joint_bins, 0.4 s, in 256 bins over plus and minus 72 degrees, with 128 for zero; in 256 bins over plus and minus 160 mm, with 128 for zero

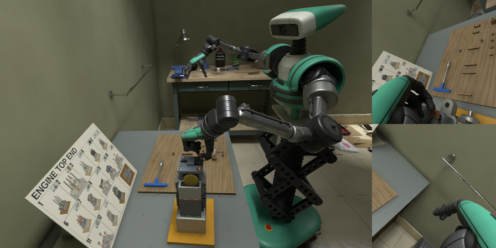R joints 92 68 -67 113 76 -78 35, 508 -245 321, 0 1 -100, 98 17 1, 96, tips 15 -13 123, 23 104 125, 6 106 125, -10 40 66, -22 39 59. L joints 46 64 -8 71 90 -93 -55, 500 493 247, 4 -1 -100, -66 75 -3, 5, tips 18 -32 106, 19 -60 108, 6 -45 65, -10 -42 58, -21 -41 53. Torso joints 278. Base. Camera 504 1062 646, 5 -89 -44, -100 -4 -4

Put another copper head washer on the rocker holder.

128 128 128 128 128 128 128 255 128 128 128 128 128 128 128 128 128 128 128 128 128 128 128 126 128 129 128 128 129 127 7 128 128 128 128 128 128 128 128 128 128 128 128 128 128 128 128 128 128 128
